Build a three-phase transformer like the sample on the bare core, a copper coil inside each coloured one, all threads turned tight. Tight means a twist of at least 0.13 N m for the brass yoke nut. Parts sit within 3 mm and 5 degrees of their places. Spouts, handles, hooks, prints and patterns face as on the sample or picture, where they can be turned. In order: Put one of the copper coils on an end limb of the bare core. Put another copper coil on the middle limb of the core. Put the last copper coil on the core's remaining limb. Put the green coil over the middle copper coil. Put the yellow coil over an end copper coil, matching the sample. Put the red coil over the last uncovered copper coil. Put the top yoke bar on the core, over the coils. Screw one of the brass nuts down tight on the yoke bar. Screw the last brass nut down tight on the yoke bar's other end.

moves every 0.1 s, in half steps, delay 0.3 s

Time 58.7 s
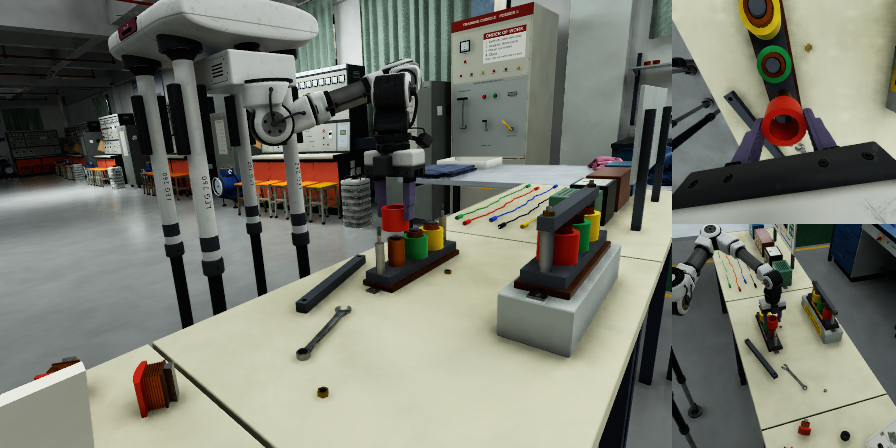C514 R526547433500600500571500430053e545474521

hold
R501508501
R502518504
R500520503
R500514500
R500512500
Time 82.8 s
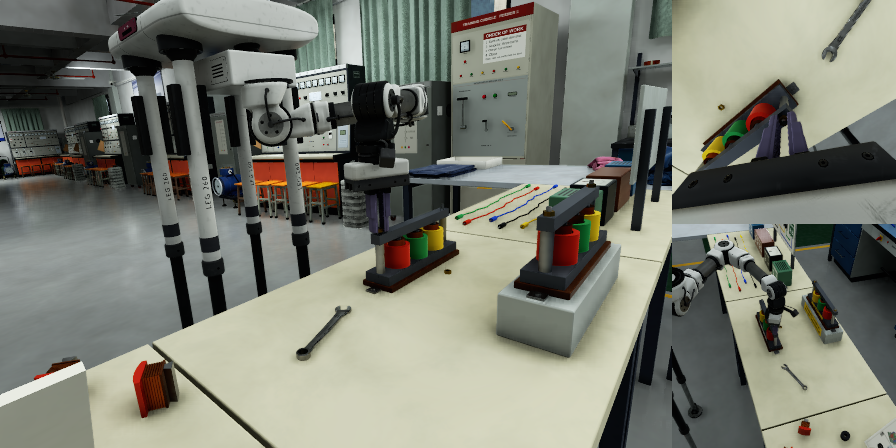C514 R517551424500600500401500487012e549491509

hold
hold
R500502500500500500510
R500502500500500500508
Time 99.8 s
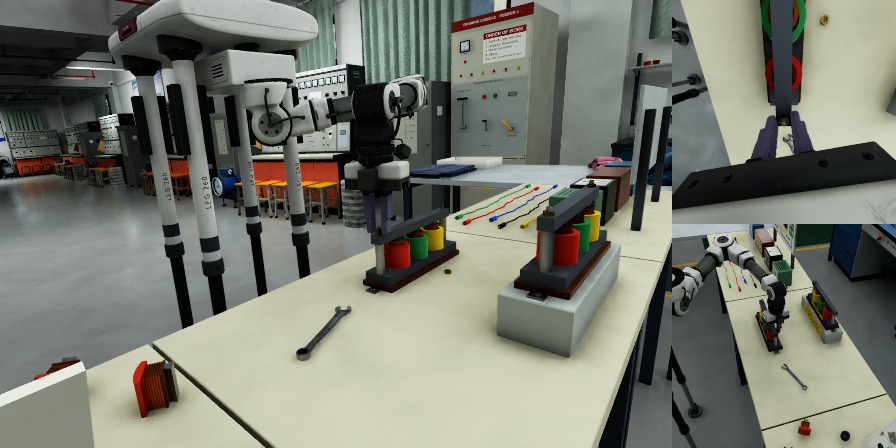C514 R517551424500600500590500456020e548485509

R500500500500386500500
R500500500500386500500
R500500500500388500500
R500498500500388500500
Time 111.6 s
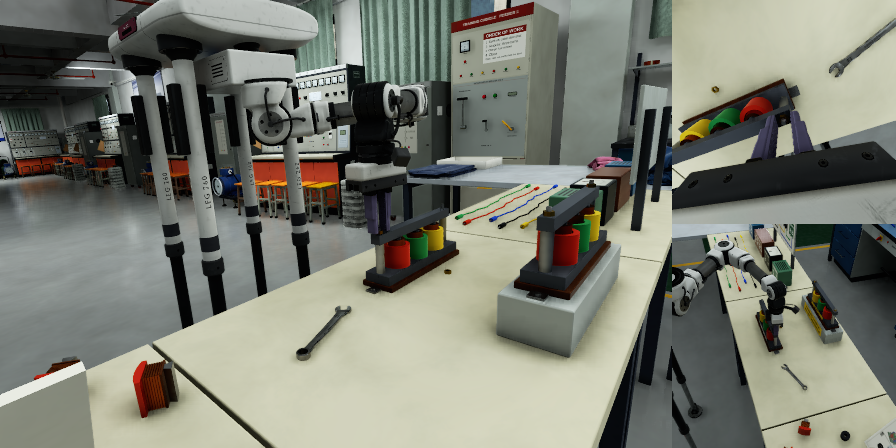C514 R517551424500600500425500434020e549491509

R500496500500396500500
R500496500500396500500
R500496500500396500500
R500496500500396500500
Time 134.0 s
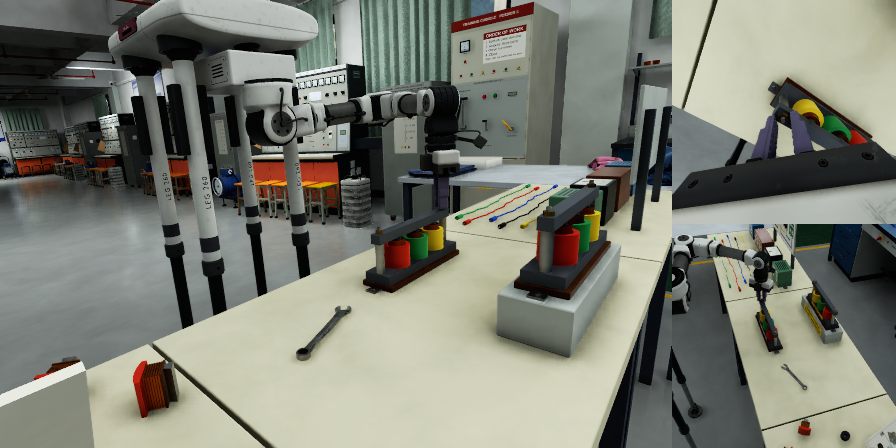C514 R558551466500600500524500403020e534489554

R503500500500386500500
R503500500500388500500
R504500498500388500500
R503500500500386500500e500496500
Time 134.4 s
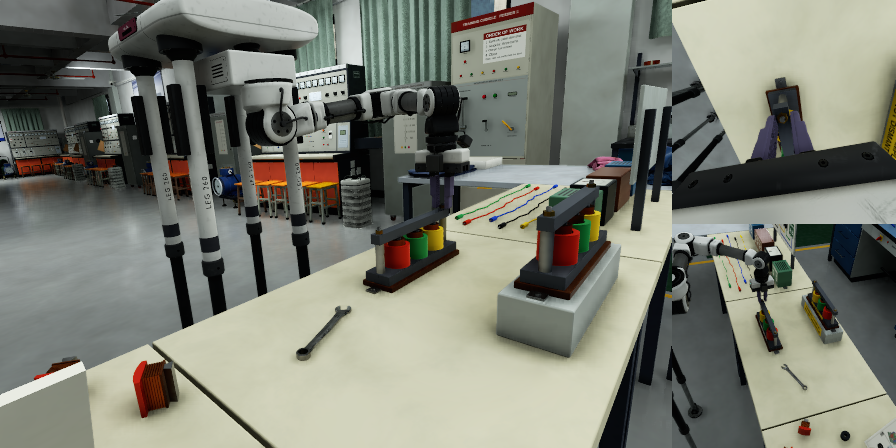C514 R559551466501600500581499442020e534487554

R504500501500386500500
R503500503499386499500
R503500503499388499500
R501500501499388501500
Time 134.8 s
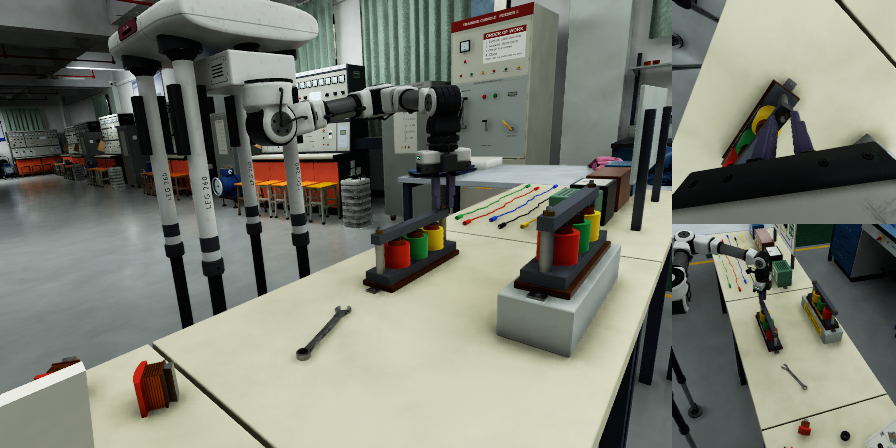C514 R559551466500600500596500528020e534485553

R501500501499386501500
R503500503500386500500
R500500503500388500500
R500500503500388500500
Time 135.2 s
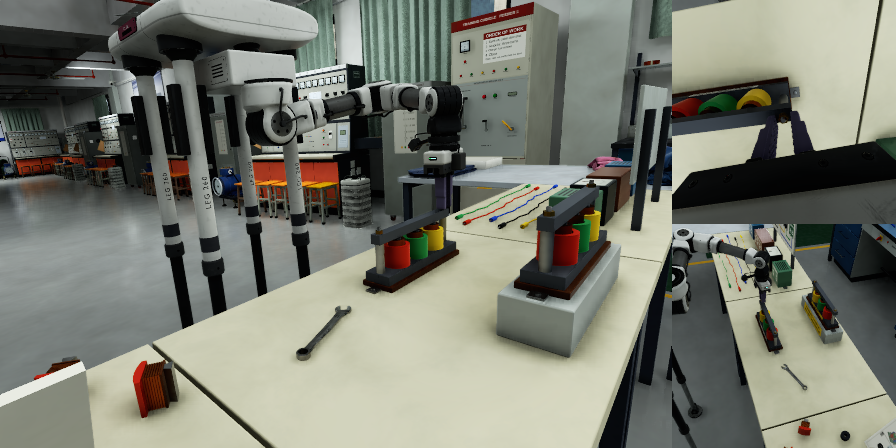C514 R560551466500600500547500588020e534482553

R499500504500386500500
R499500504500386500500
R497498503500388500500
R499500501500412500500e497490500
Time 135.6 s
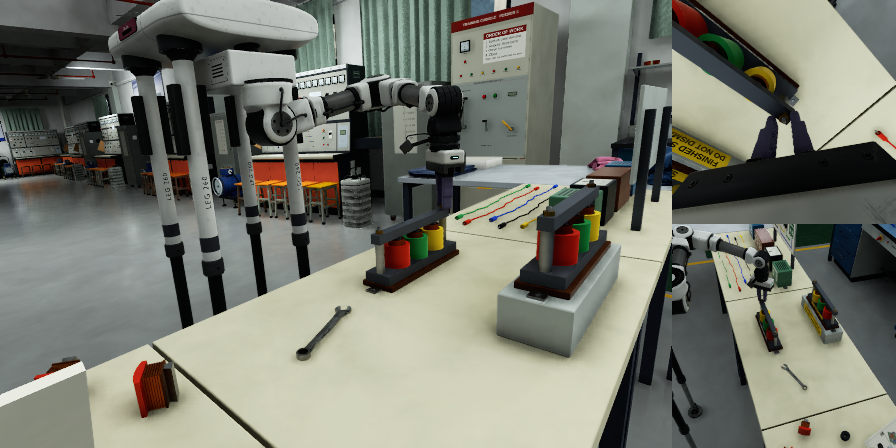C514 R560551467500600500468500595020e533478553

R499500501500454500500
R500500500500486500500
hold
R500500500500500500481
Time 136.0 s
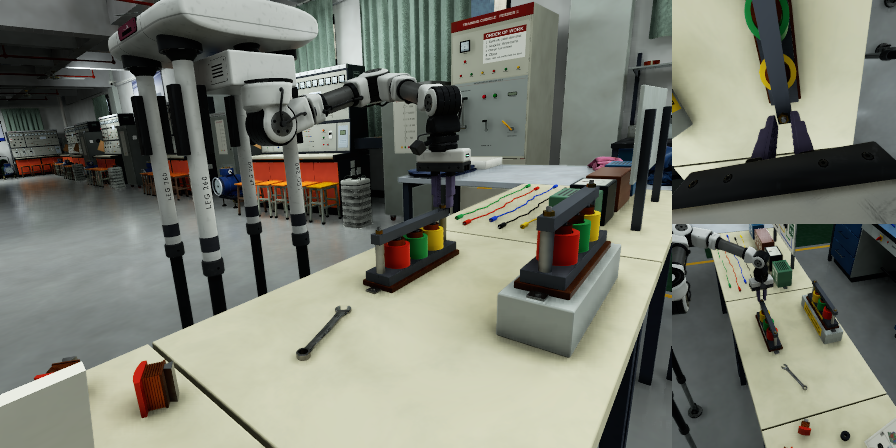C514 R559551467500600500420501561020e532475552

hold
hold
hold
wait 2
R501500499500524500500
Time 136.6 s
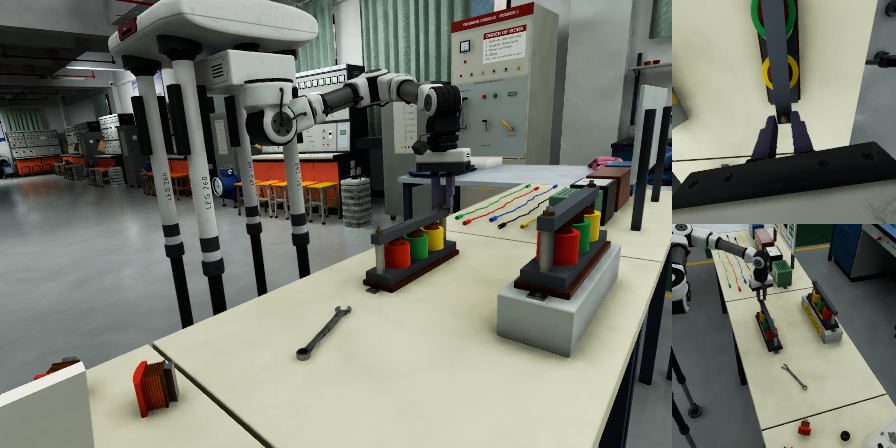C514 R559551467500600500420501560014e532475553

R503500497500568500500
R503500497500600500500
R503500497500612500500
R501500496500612500500
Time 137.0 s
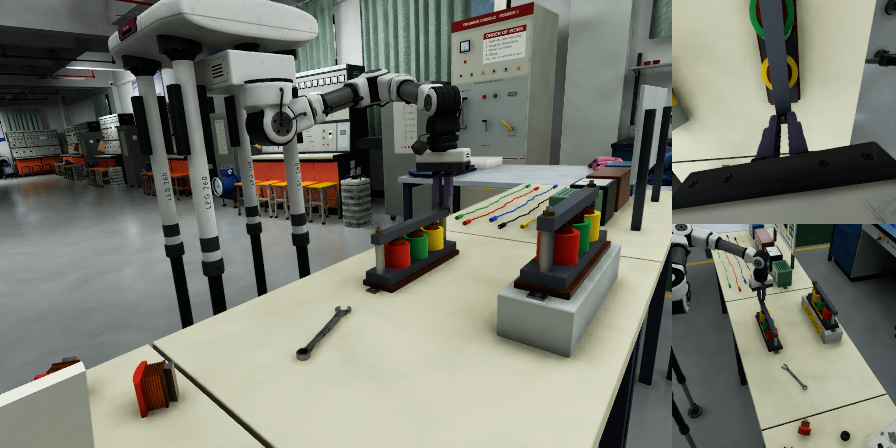C514 R559551467500600500427500569012e532476553

R501500496500612500500
R501500496500612500500
R500500497500614500500
R500500497500614500500
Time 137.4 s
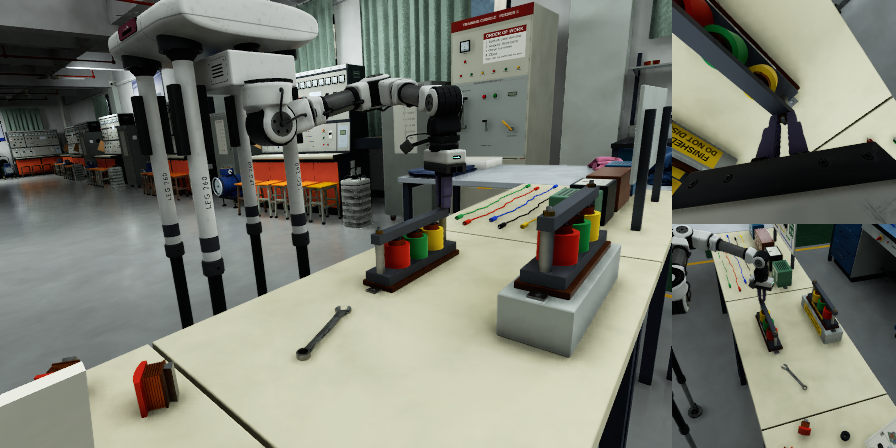C514 R560551467500600500497500600012e533479553

R498500496500614500500e504522501
R498500496500612500500
R497500497500612500500
R499500499500614500500
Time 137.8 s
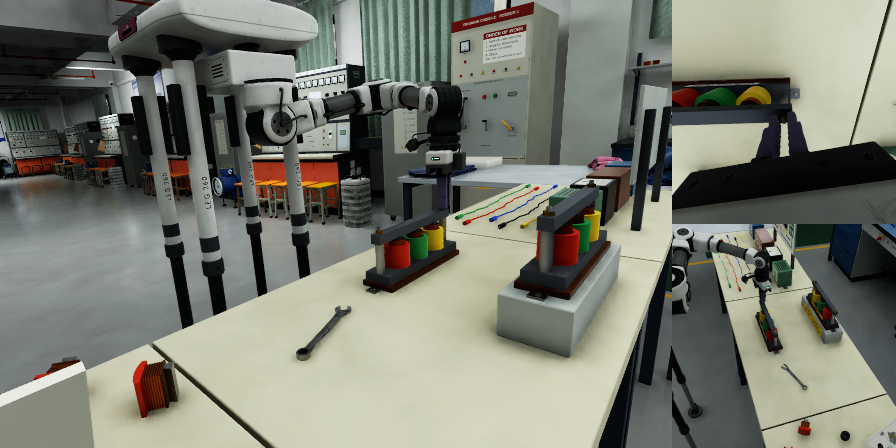C514 R560551466500600500563500578012e534482553

R499500499500614500500
R497500500499614499500
R497500500499612499500
R497500500500612500500
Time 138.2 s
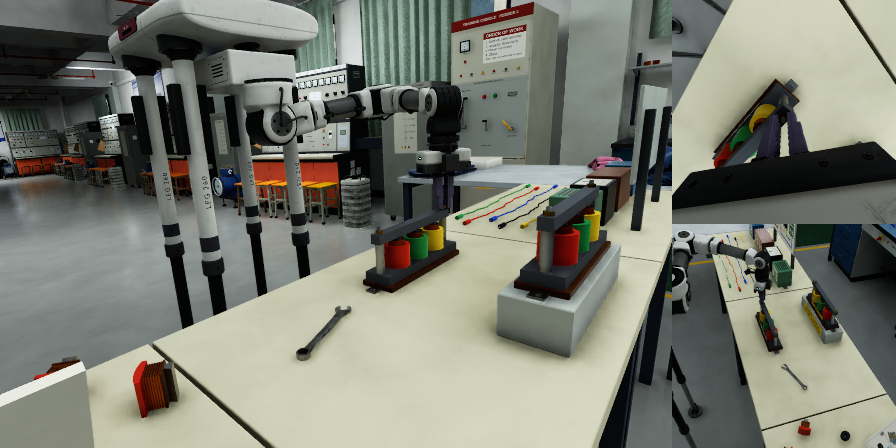C514 R559551466500600500600500498012e534486553

R499500501500614500500
R499500501500614500500
R499500501500614500500e500518503
R500500503500612500500
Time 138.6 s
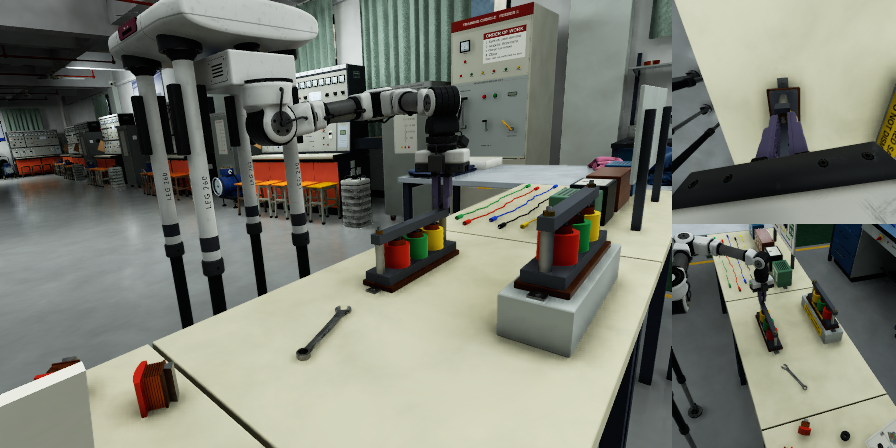C514 R558551466500600500568500427012e534488554

R500500503500612500500
R500500503500614500500
R501500501500614500500
R501500501500614500500
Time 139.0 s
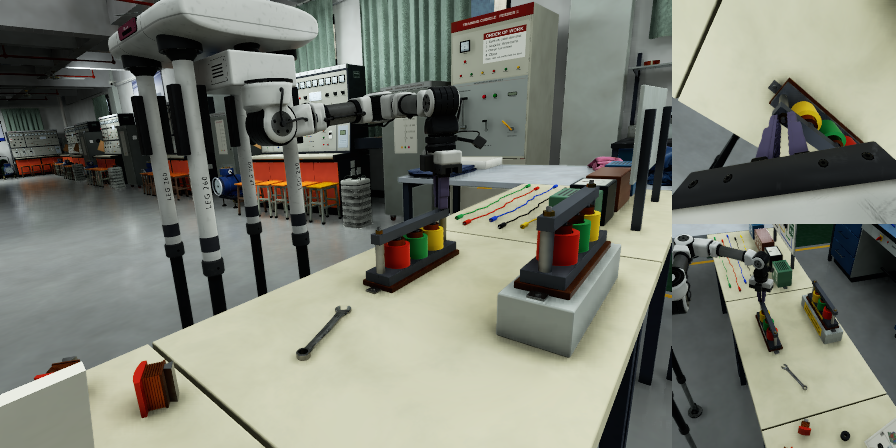C514 R558551467500600500495500400012e534491554

R501500501500612500500
R503500500500588500500
R503500500500546500500
R501500499500514500500
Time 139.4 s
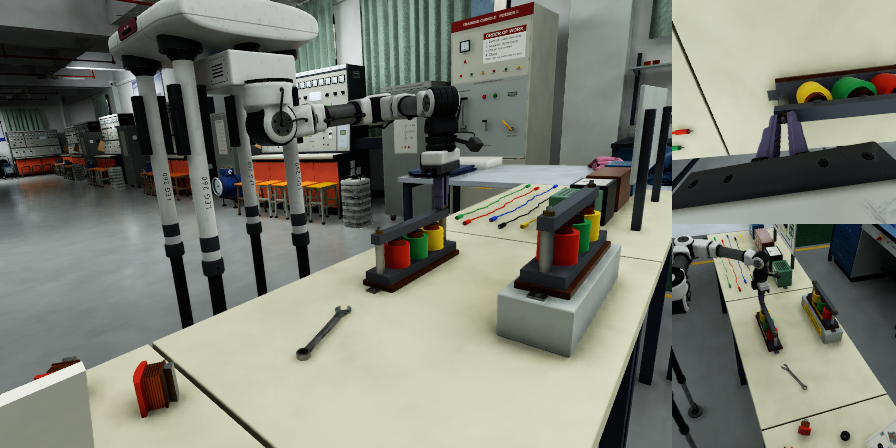C514 R558551467500600500424500435012e534492555

hold
hold
R500500500500500500510
R500500500500500500508
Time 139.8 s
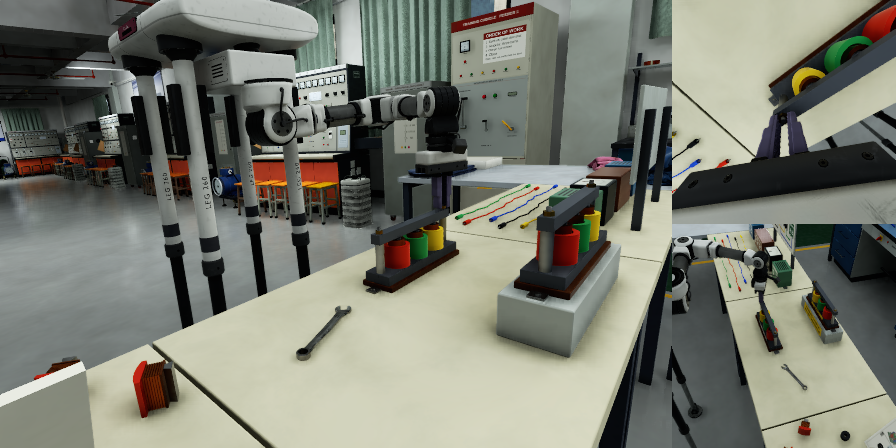C514 R559551468500600500408500461012e534492555

hold
hold
R499500499500474500500
R499500499500432500500
R497500497500400500500
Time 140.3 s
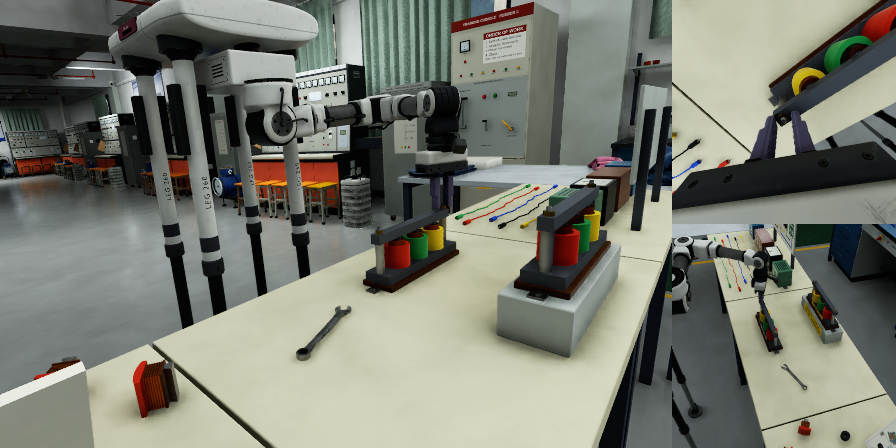C514 R559551467500600500408500461020e534492555

R497500497500388500500e500496500
R500500497500388500500
R500500497500388500500
R500500497500386500500
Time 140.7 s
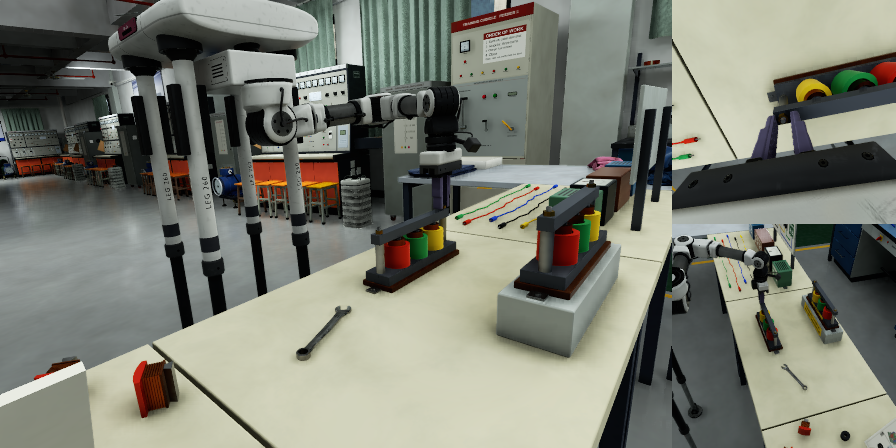C514 R558551467500600500438500421020e534491555

R500500497500386500500
R501500496500386500500e501494499
R501500496500388500500
R503500497499388499500
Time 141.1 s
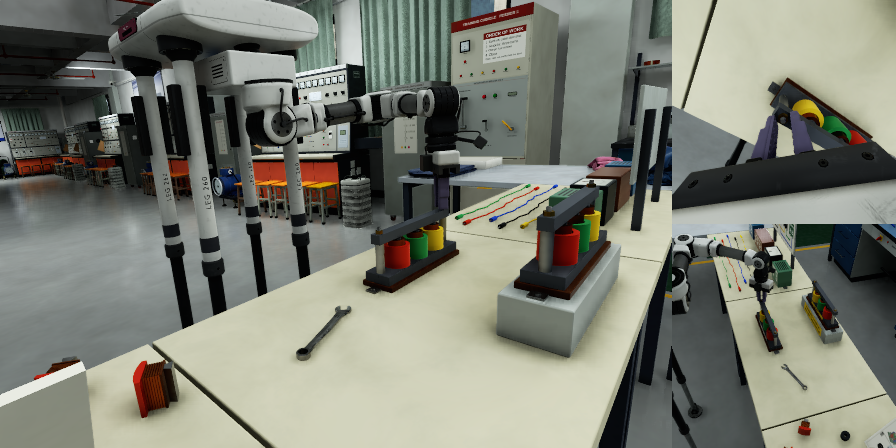C514 R558551466500600500524500403020e534489554

R503500500499386499500
R503500500500386500500
R503500500500388500500
R504500498500388500500
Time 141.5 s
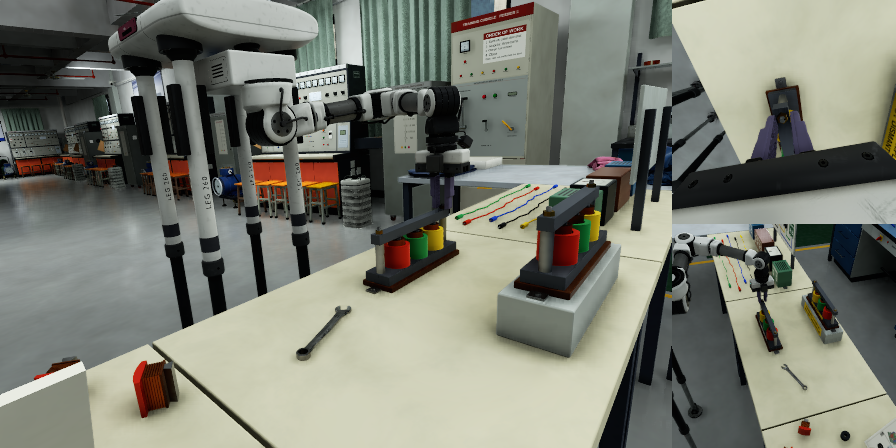C514 R559551466501600500587499450020e534487553

R503500500500386500500e500496500
R501500501500386500500
R503500503500386500500
R503500503499388499500
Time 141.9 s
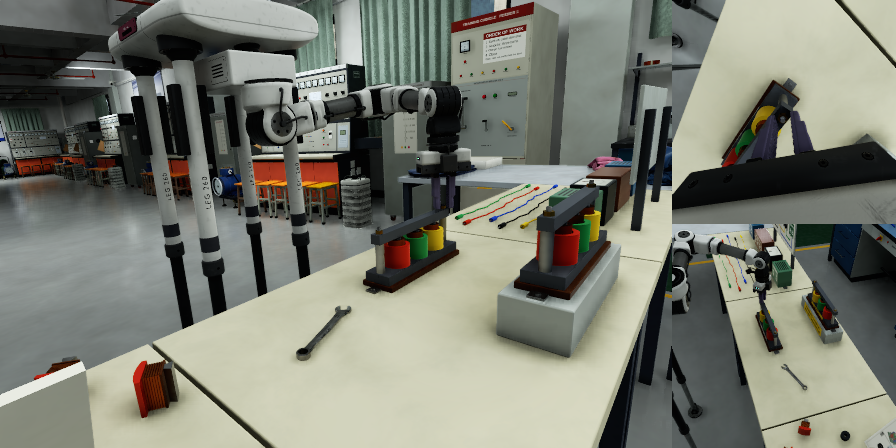C514 R559551466500600500596500528020e534485553

R503500503499388499500
R502500504500386500500
R502500504500386500500
R500500503500388500500
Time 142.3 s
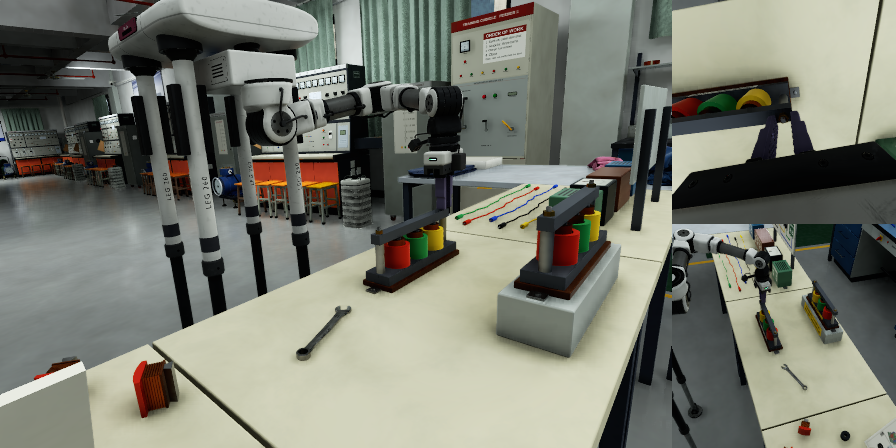C514 R560551466501600500547500588020e534482553

R499500501500388500500
R499500501500386500500
R497500503499386499500
R499498504500412500500
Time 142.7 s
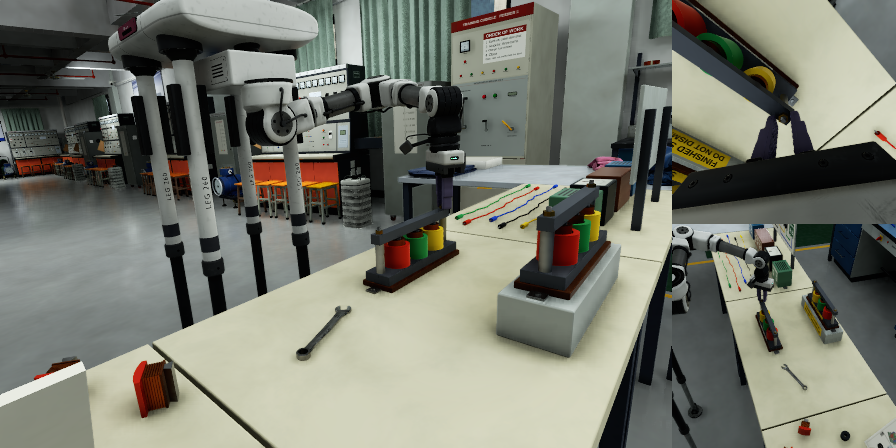C514 R560551467500600500469500595020e533478552

R499500501500454500500
R500500500
hold
R500498500500500500481
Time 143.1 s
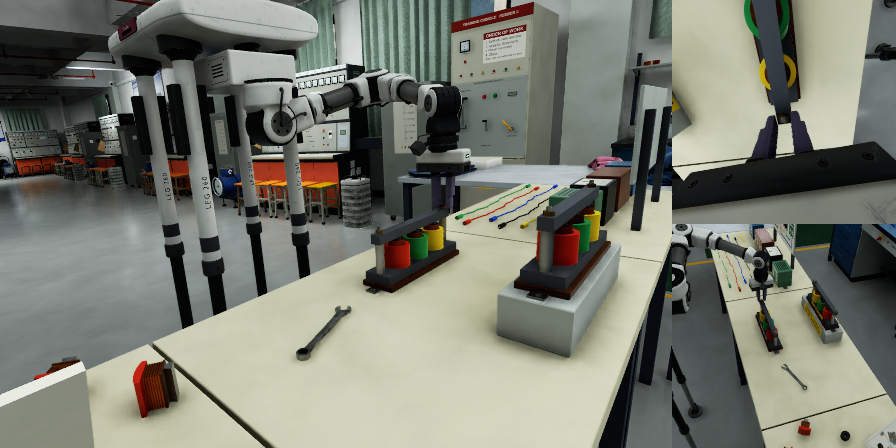C514 R560551467500600500420500560020e532474552

hold
hold
hold
hold
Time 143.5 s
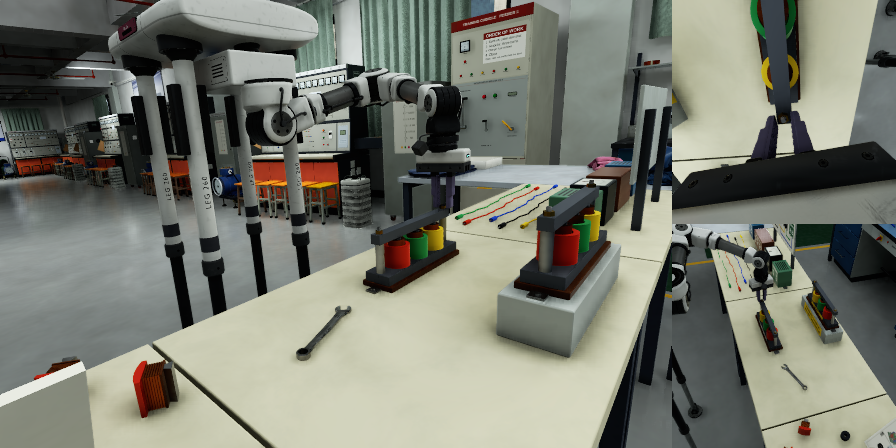C514 R559551467501600500420500559020e532474552

hold
R501502499500526500500e502514504
R503502497500568500500
R503502497500600500500
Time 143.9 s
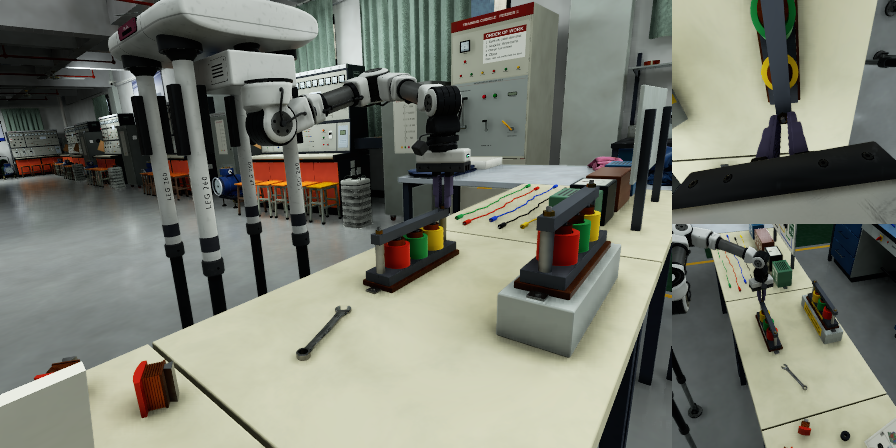C514 R559551467500600500420500560012e532474552

R503502497500612500500
R501502496500614500500
R501502496500614500500
R501502496500612500500
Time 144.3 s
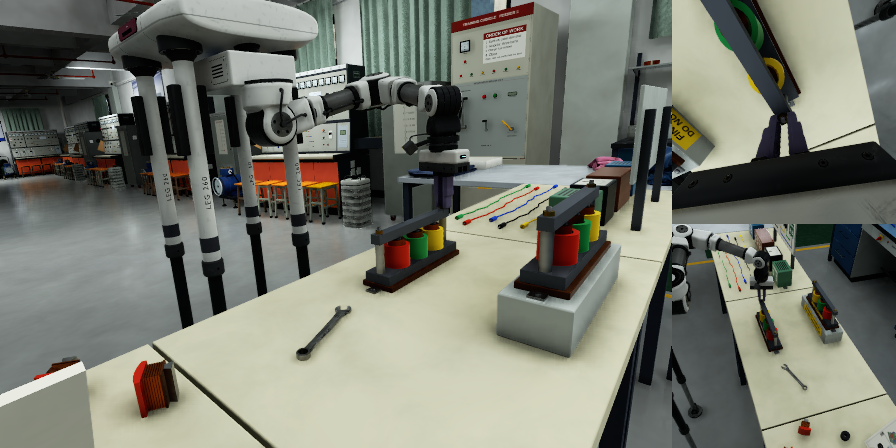C514 R560551467501600500468500595012e533478553

R500502497500612500500
R500502497500614500500e504522501
R498502496500614500500
R498502496500612500500
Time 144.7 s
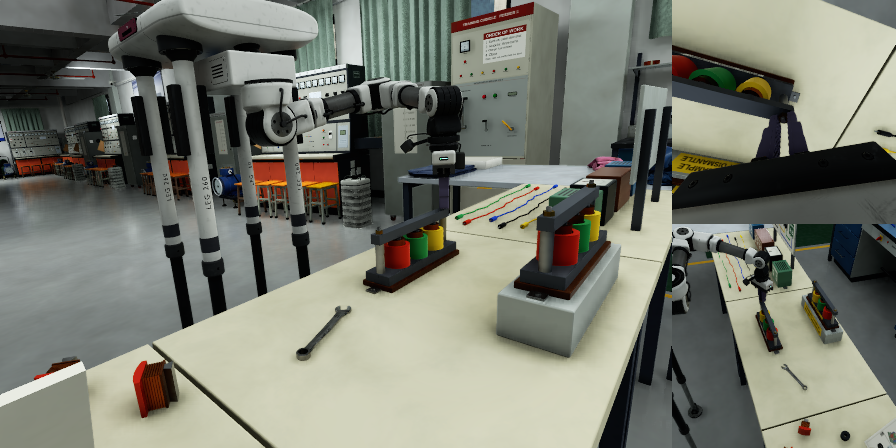C514 R560551466501600500537500593012e534481553

R497502497500612500500
R499502499500614500500
R499502499500614500500
R497502500501614499500
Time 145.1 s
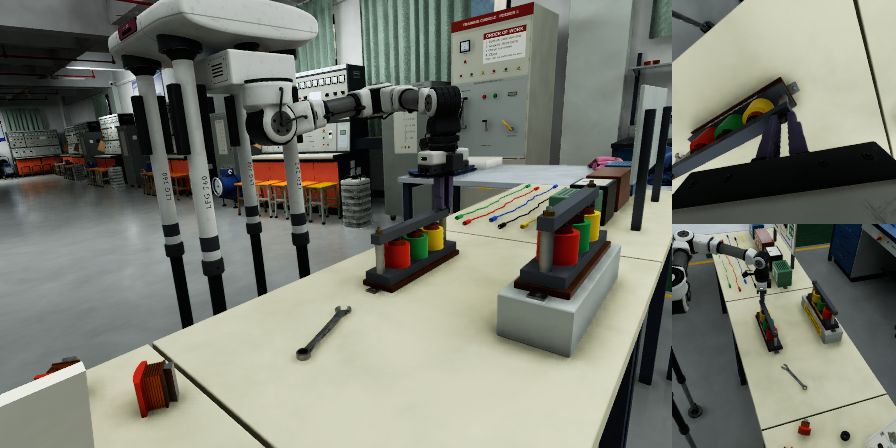C514 R559551466500600500592500538012e534484553

R497502500501612499500e501518501
R497502500500612500500
R499502501500614500500
R499502501500614500500
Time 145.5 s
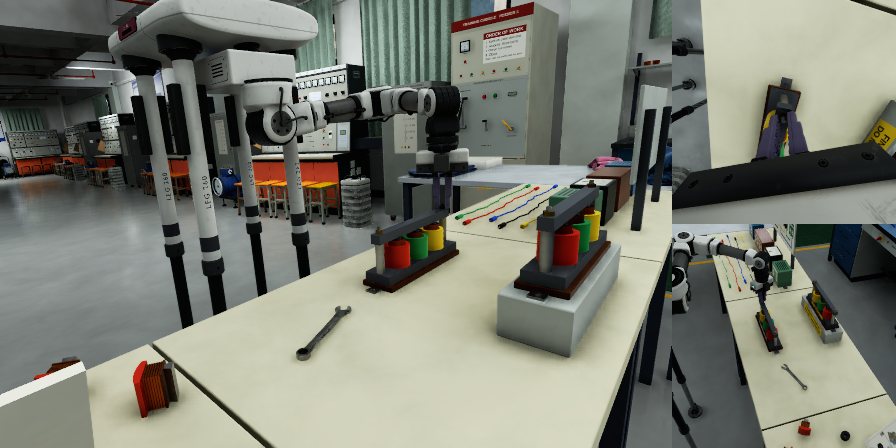C514 R559551466500600500587500451012e534487554

R499502501500614500500
R500502503500614500500
R500502503500614500500
R501502501500612500500
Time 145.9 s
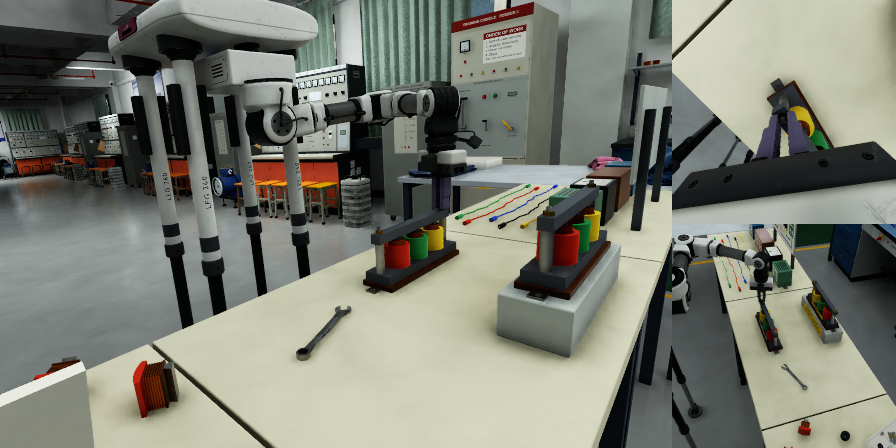C514 R558551466500600500534500406012e534489554

R501502501500612500500
R501502501500614500500
R503502503500614500500e500512500
R503502500500590500500
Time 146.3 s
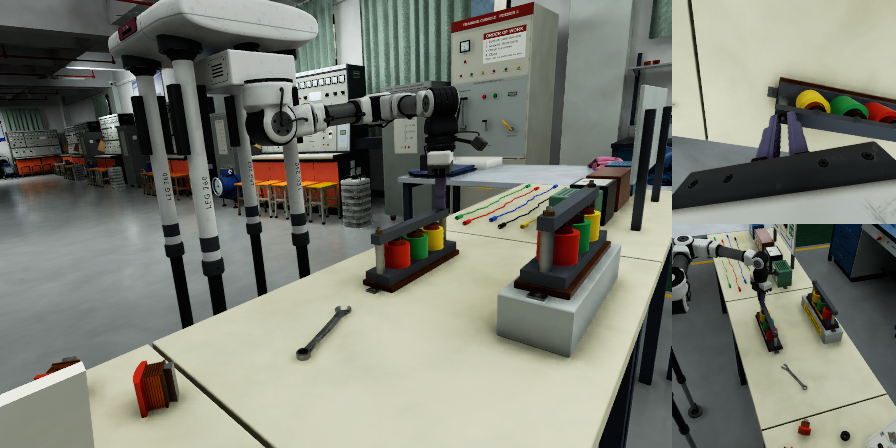C514 R558551467500600500456500410012e534491555

R503502500500546500500
hold
hold
R500502500501500499510
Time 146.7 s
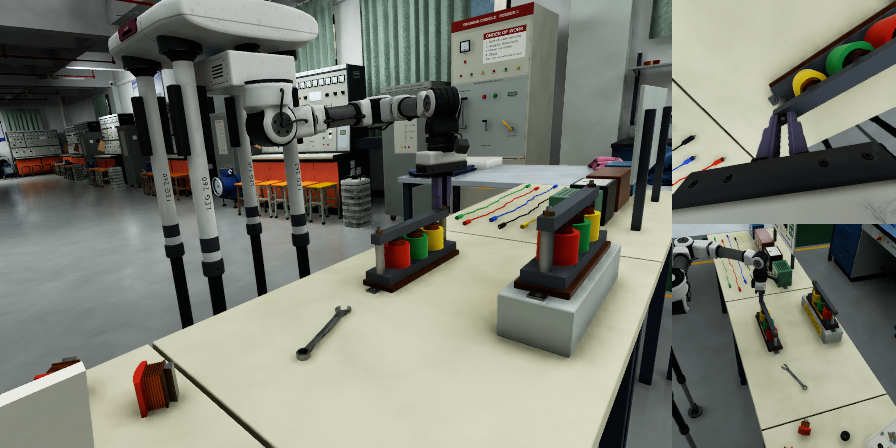C514 R559551468500600500408500460012e534493555

R500502500501500499508
hold
R500502500500498500500
R500500500500492500500
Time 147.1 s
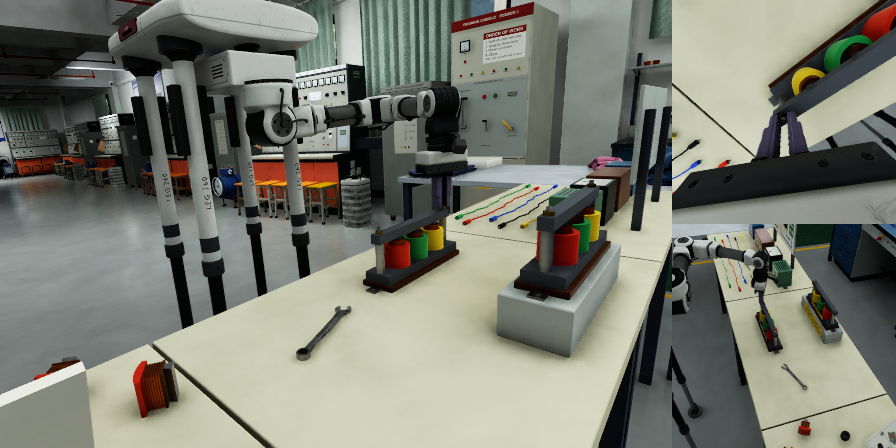C514 R559551468500600500408500461012e534493555

R499500499500456500500
R497500497500418500500
R497500497500398500500
R500498497499394499500
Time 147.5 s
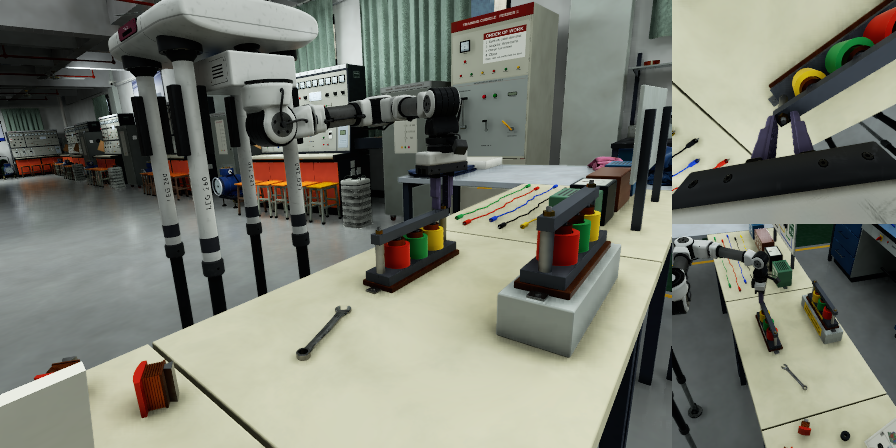C514 R559552467500600500413500451020e534492555

R500498497499394499500e500498500
R499500499500394500500
R500500497500392500500
R501500496500392500500
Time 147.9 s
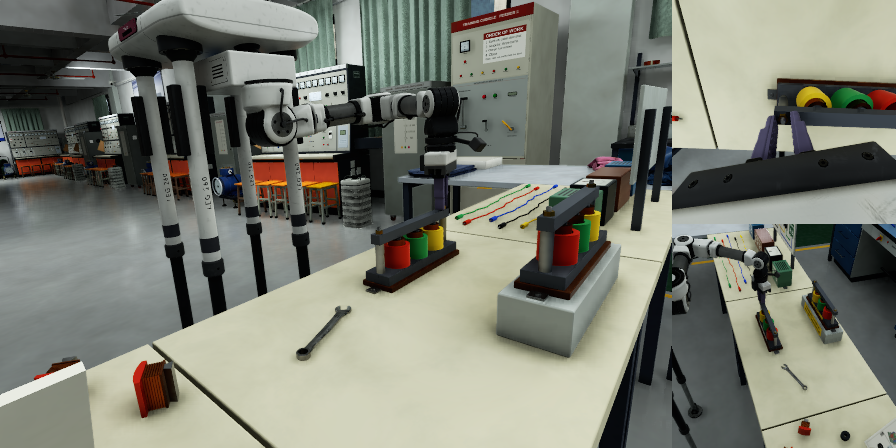C514 R558551467501600500469500405020e534491555

R501500496499394501500
R500500497499394501500
R501500499500392500500
R501500499500392500500
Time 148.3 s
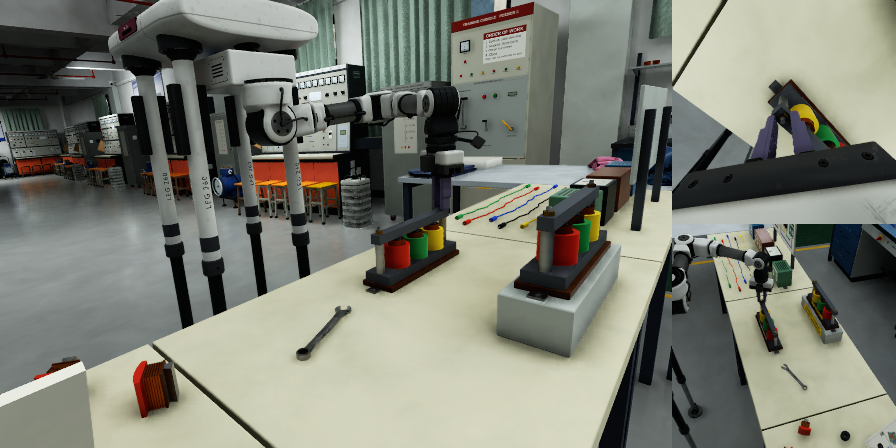C514 R558551466500600500543500410020e534489554

R504500498500394500500
R504500498500394500500e500494500
R504500498500394500500
R503500500500392500500
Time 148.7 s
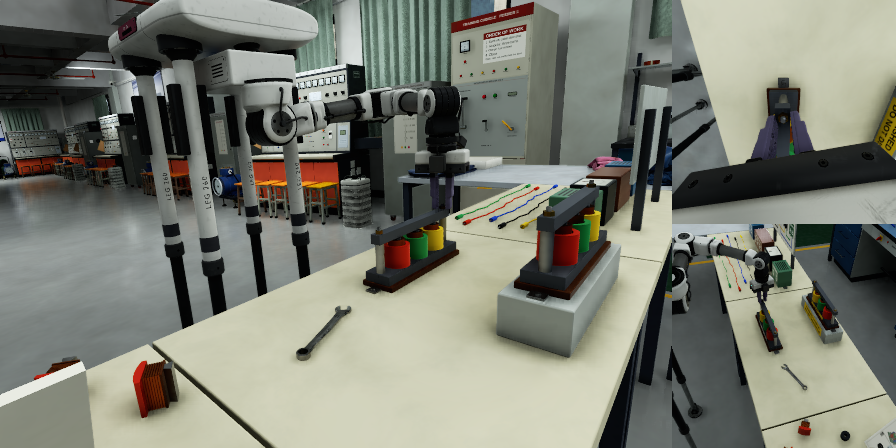C514 R558552466500600500590500456020e534487553

R503500503500392500500
R503500503500394500500
R503500503500394500500
R501500501499394499500e497492500
